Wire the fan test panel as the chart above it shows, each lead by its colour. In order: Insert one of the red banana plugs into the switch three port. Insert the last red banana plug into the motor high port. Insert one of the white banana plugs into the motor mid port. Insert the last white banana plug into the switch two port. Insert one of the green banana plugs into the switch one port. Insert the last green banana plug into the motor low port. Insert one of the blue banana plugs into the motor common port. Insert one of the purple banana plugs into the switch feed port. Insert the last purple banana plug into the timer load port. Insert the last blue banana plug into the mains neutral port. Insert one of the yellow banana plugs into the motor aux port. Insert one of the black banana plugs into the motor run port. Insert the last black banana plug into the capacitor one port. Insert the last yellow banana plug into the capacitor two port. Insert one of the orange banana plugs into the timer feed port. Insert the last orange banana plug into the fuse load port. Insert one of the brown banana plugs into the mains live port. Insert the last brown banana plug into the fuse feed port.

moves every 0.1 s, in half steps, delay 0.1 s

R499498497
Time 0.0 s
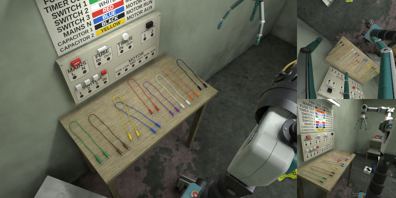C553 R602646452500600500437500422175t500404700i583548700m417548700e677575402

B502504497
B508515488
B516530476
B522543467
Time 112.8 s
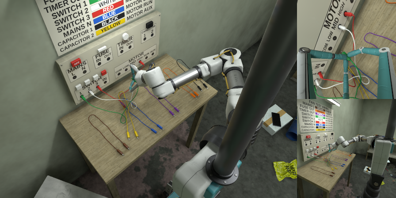C553 R481736464460568561547573450006t500495663i511503667m489504667e598681439

R474522568
R480512539t500500501
Rm513498493
R495500505
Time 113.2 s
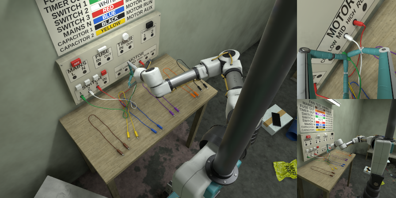C553 R478739473458564565549576457006t500495664i511503667m489504667e597682439

hold
hold
Ri487498493
hold
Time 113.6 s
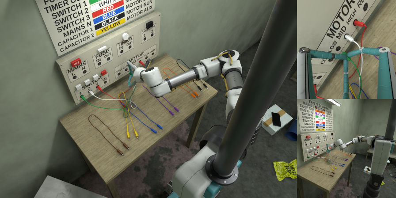C553 R477739474458564565548576457006t500494664i511504667m489504667e597683439

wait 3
R499496496
Rt500501500
hold
hold
R498496498
R491494506
R483494513
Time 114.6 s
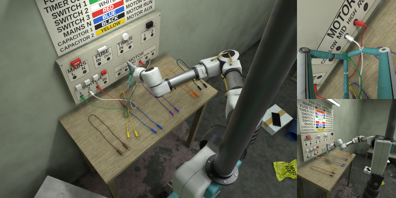C553 R477739474458564565548576457006t500495664i511504667m489504667e596683439

R480496516
R483498513t500503499i488495494m512495494
hold
R494496501
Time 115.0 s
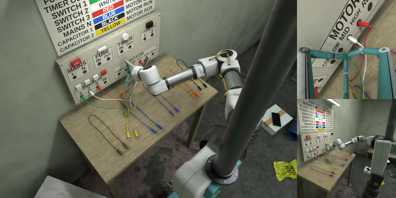C553 R474739476458564565548576457006t500495664i511503668m489504668e594683439

R498496500t500504498i487495493
R500498500502498500500
R500496500504498503500
R498494500509498506500t500503499
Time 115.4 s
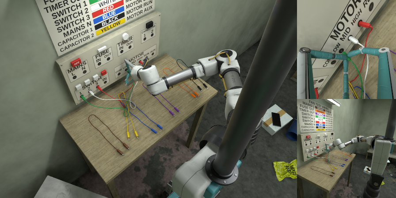C553 R474739477458563565548576457005t500496663i511503668m489504668e594683439

R498494498518498514500
R498494498528496522500
R498496498533494527500
R500496498535492528500
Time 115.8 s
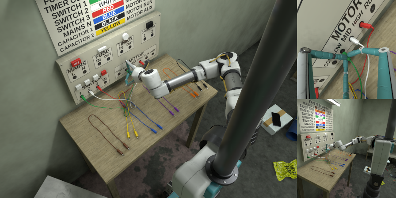C553 R473737477452551571542585467005t500496663i511503668m489504668e597687438

R499496496526494522500m513495493
hold
Rt500503499
R498496498
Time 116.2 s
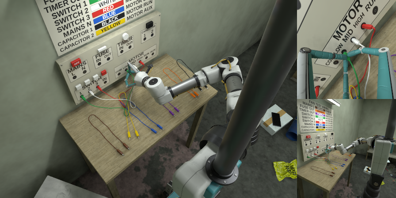C553 R473736477446539575535591478005t500496663i511503668m489504668e599691437

hold
hold
hold
R498496500t500504498i485494492m515494492
R496496501t500506497i483493490m517493490
